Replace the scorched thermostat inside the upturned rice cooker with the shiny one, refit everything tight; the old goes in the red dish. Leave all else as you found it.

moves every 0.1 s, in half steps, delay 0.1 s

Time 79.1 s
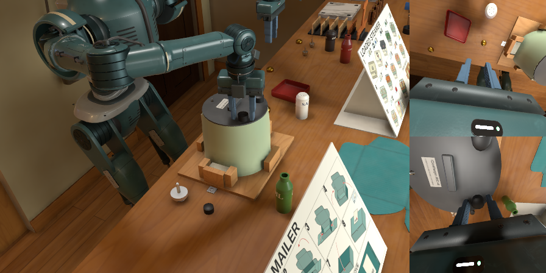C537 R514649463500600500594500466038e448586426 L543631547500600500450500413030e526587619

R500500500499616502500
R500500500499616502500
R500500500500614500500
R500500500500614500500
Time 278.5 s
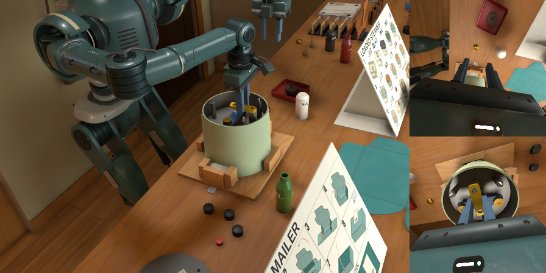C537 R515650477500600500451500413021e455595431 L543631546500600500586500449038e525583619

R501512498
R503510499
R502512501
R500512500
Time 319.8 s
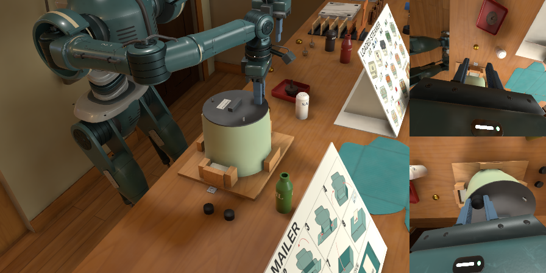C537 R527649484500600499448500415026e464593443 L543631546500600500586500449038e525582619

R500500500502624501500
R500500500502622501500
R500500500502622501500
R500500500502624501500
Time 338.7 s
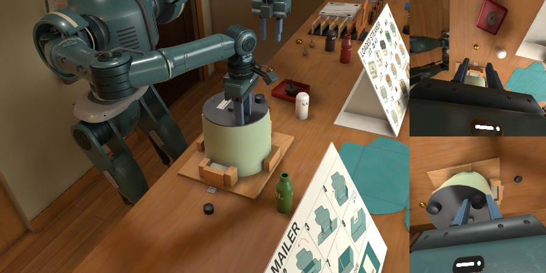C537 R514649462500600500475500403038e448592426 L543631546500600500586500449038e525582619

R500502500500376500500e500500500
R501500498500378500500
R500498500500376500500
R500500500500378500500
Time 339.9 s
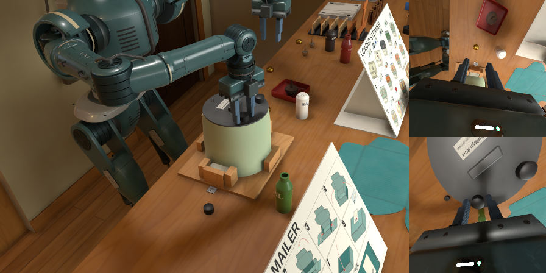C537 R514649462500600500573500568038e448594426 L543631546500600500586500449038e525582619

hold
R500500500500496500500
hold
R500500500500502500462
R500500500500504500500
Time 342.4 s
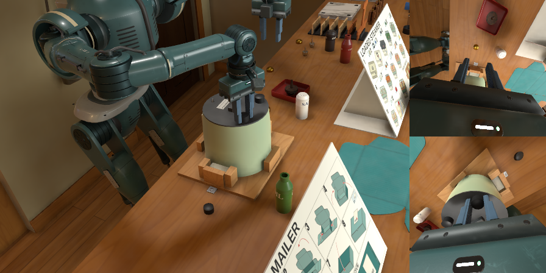C537 R514649462500600500407499463027e448590426 L543631546500600500586500449038e525582619

R500500500500622500500
R500500500500622500500
R500500500500614500500
R500500500500572500500
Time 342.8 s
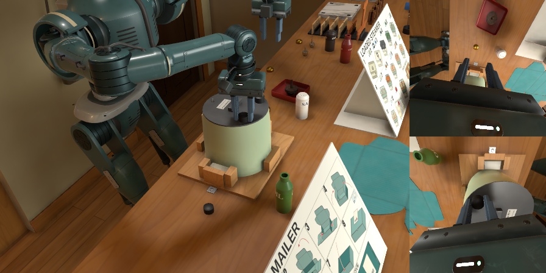C537 R514649462500600500412500548027e448589426 L543631546500600500586500449038e524582619

R500500500500530500500
hold
hold
R500500500501496498511
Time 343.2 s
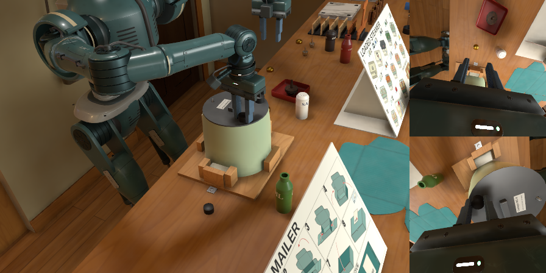C537 R514649462500600500425500566027e448588426 L543631546500600500586500449038e525582619

R500500500501484498500
R500500500500444500500
R500500500500402500500
R502500501500382500500
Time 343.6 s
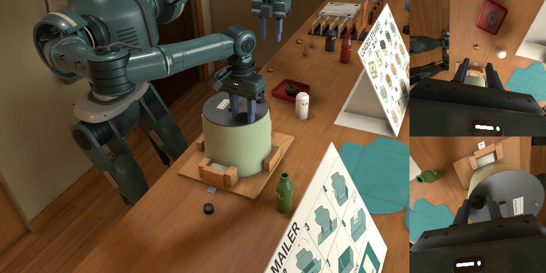C537 R514649462500600500415500553038e448589426 L543631546500600500586500449038e525582619

R500500500498378499500
R500500500498376499500
R500500500500376500500
R500500500500378500500e500500500
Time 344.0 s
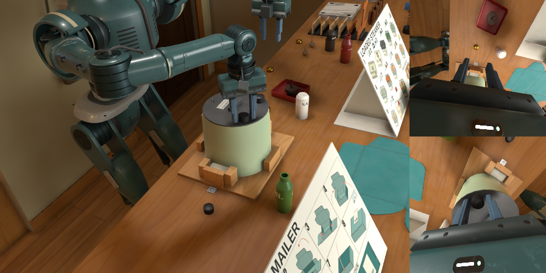C537 R514649462500600500409500458038e448591426 L543631546500600500586500449038e525582619

R500500500500376500500
R500500500501378498500
R500500500500378500500
R500500500498378499500
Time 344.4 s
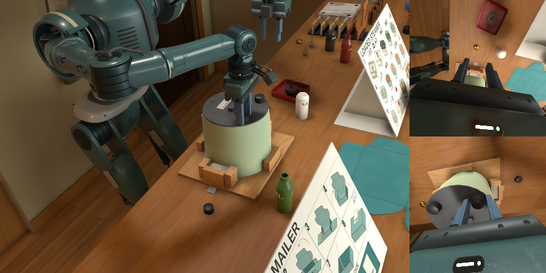C537 R515649462500600500475500403038e448592426 L543631546500600500586500449038e525582619

R500500500500376500500
R500500500500378500500
R500500500501378498500
R500500500501378498500e500496500
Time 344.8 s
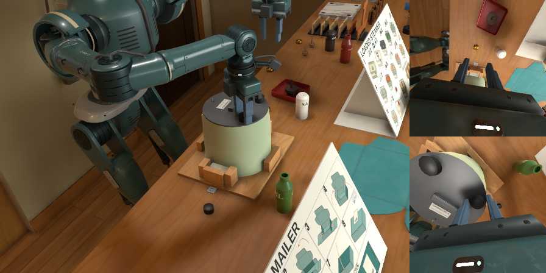C537 R515649462500600500561500421038e448593426 L543631546500600500586500449038e525582619

R500500500500378500500
R500500500498376499500
R500500500500378500500
R500500500500376500500
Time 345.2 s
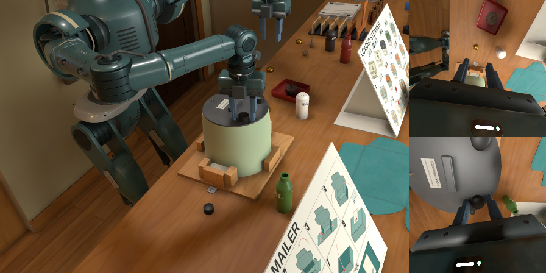C537 R514649462500600500600500497038e448593426 L543631546500600500586500449038e525582619

R500500500500376500500
R500500500498376499500
R500500500500386500500
R500500500500428500500
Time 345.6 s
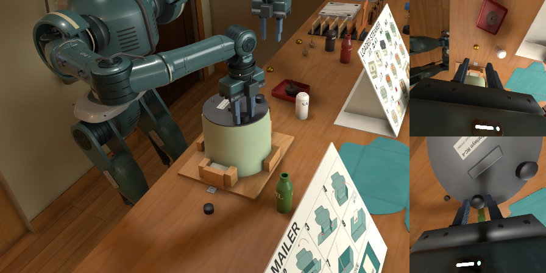C537 R514649462500600500566500575038e448595426 L543631546500600500586500449038e525582619

hold
R500500500
R500500500500500500500
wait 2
R500500500500504500462
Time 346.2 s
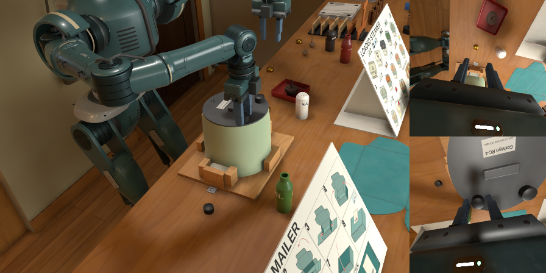C537 R514649462500600500547500588038e448595426 L543631546500600500586500449038e525582619

R500500500500516500500
R500500500500556500500
R500500500500596500500
R500500500500616500500e498490499
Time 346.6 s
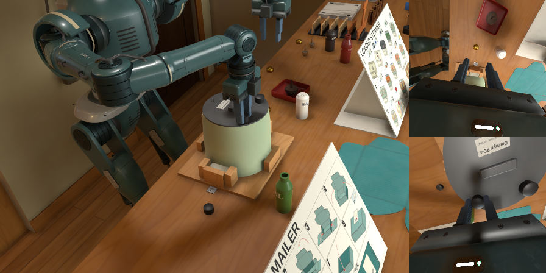C537 R514649462500600500570500572027e448595426 L543631546500600500586500449038e525582619

R500500500500622500500
R500500500502624501500
R500500500502624501500
R500500500500622500500
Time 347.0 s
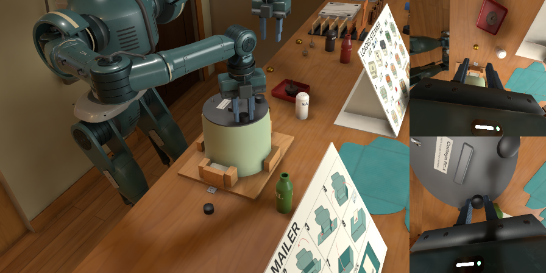C537 R514649462500600500600500503026e448593426 L543631546500600500586500449038e525582619

R500500500500622500500
R500500500502622501500
R500500500502622501500
R500500500502622501500e498490499
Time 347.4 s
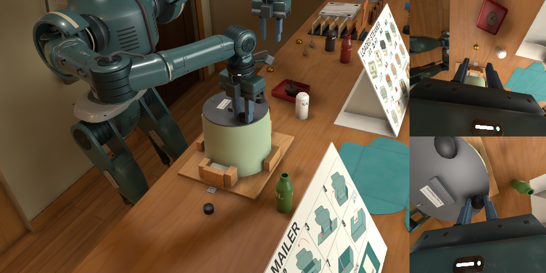C537 R514649462500600500556500417026e448593425 L543631546500600500586500449038e525582619

R500500500502622501500
R500500500502624501500
R500500500502624501500
R500500500502622501500
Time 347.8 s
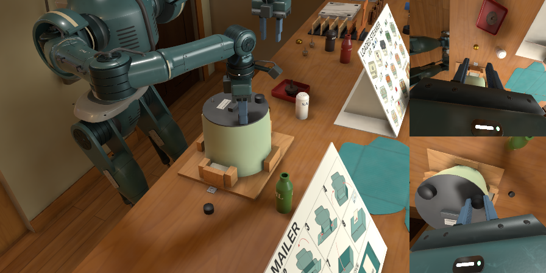C537 R514649462500600499471499404026e448591426 L543631546500600500586500449038e525581619

R500500500502624501500
R500500500502624501500
R500500500502622501500e496492499
R500500500503624499500
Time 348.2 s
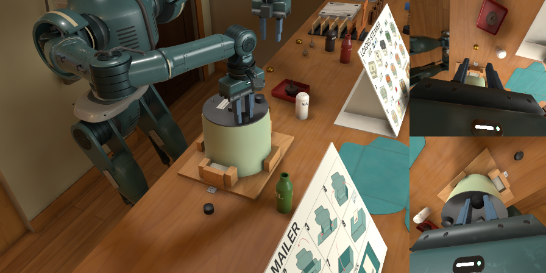C537 R514649462500600499407500462026e448590426 L543631546500600500586500449038e525582619

R500500500500624500500
R500500500500624500500
R500500500500612500500
R500500500500572500500
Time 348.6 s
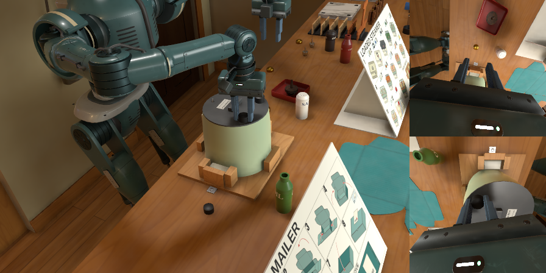C537 R514649462500600500412500548026e448589426 L543631546500600500586500449038e525582619

R500500500500530500500
hold
hold
R500500500500496500512
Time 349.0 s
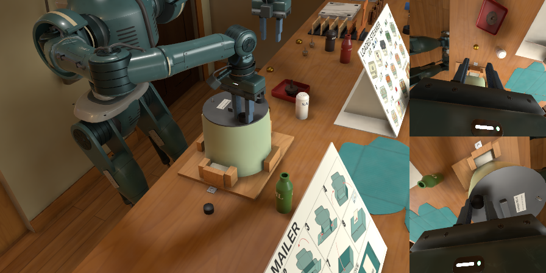C537 R514649462500600500425500566026e448589426 L543631546500600500586500449038e525582619

R500500500500484500500
R500500500500444500500
R500500500501402498500
R500500500501382498500e500500500
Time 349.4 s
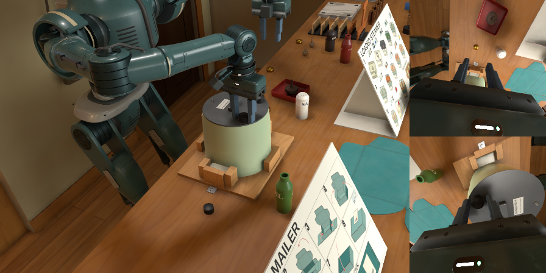C537 R514649462500600500410500544038e448590426 L543631546500600500586500449038e525582619

R500500500500378500500
R500500500498378499500
R500500500500376500500
R500500500500376500500
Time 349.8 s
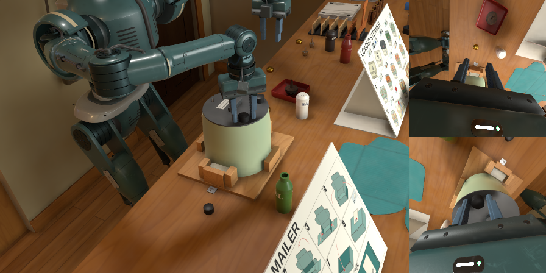C537 R514649462500600500409500458038e448591426 L543631546500600500586500449038e525582619

R500500500501378498500
R500500500499376497500
R501500498498378499500
R500500500500378500500
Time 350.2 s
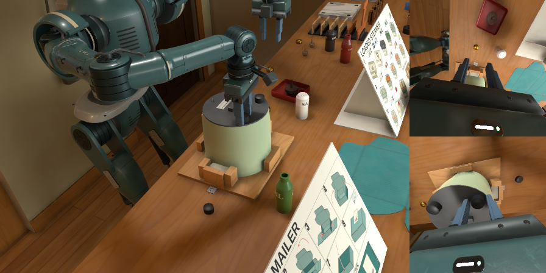C537 R514649462500600500465500406038e448592425 L543631546500600500586500449038e525582619

R500500500500378500500e500500500
R500500500501376498500
R500500500501378498500
R500502500498378499500
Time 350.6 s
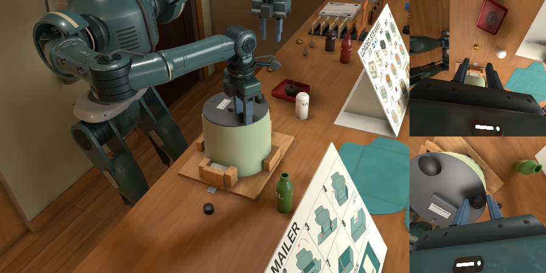C537 R514649462500600501561500420038e448593425 L543631546500600500586500449038e525582619

R500500500498378499500
R500500500500378500500
R500500500500378500500
R500500500500378500500
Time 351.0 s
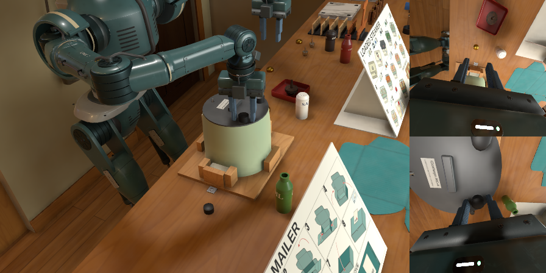C537 R514649462500600500600500497038e448594425 L543631546500600500586500449038e525582619

R500500500500378500500e498496499
R500500500500378500500
R500500500501384498500
R500500500500426500500
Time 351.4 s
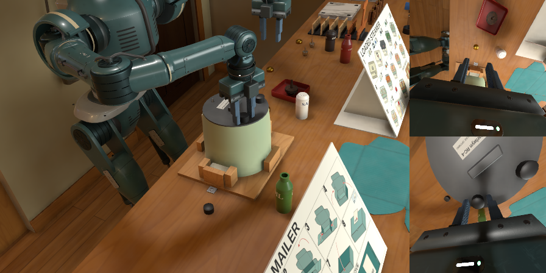C537 R514649462500600500566500575038e448594425 L543631546500600500586500449038e525582619

R500500500500470500500
hold
hold
R500500500500506500462
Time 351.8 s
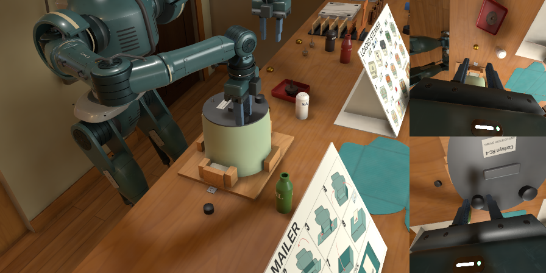C537 R514649462500600500547500588038e448595425 L543631546500600500586500449038e525582619

R500500500498516499500
R500500500500552500500
R500500500500592500500
R500500500500612500500
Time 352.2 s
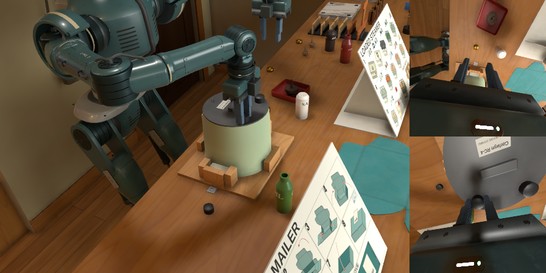C537 R514650462500600500569500573026e448594425 L543631546500600500586500449038e525582619

R500500500500616500500
R500500500502618501500
R500500500502616501500
R500500500502616501500e498490499
